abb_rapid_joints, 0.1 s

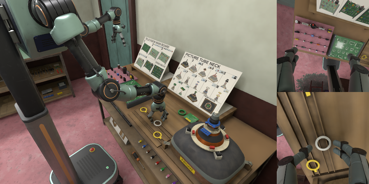R joints 8 17 65 18 -74 17, 436 -381 49, 0 0 -100, 91 -41 0, 54, tips 0 -36 145, 12 34 146, -12 35 146. L joints 53 0 55 0 -108 90, 656 237 361, 0 0 -100, 0 -100 0, 126, tips 0 75 145, 12 -74 147, -12 -74 147. Torso joints 849. Base. Camera -139 -849 760, 56 61 -56, 72 -69 -4
T_ROB_R: MoveAbsJ [7.8,17.4,65.0,18.3,-73.6,16.6], vmax, fine, tool0;
T_ROB_R: g_MoveTo 53.6;
T_ROB_R: Set_thumb [0.0,-36.1,145.0];
T_ROB_R: Set_index [11.5,34.3,146.3];
T_ROB_R: Set_middle [-11.5,35.0,146.3];
T_ROB_L: MoveAbsJ [52.9,0.0,54.9,-0.1,-107.7,90.0], vmax, fine, tool0;
T_ROB_L: g_MoveTo 126.1;
T_ROB_L: Set_thumb [0.0,75.1,145.4];
T_ROB_L: Set_index [11.5,-74.1,146.5];
T_ROB_L: Set_middle [-11.5,-74.1,146.5];
Set_torso [848.7];
Set_base [0.0,0.0,0.0];

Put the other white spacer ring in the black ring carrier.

T_ROB_R: MoveAbsJ [9.6,16.4,59.1,17.5,-69.6,15.3], vmax, fine, tool0;
T_ROB_R: g_MoveTo 53.9;
T_ROB_R: Set_thumb [0.0,-35.5,145.1];
T_ROB_R: Set_index [11.5,34.6,146.3];
T_ROB_R: Set_middle [-11.5,34.4,146.3];
Set_base [0.1,-0.2,0.0];
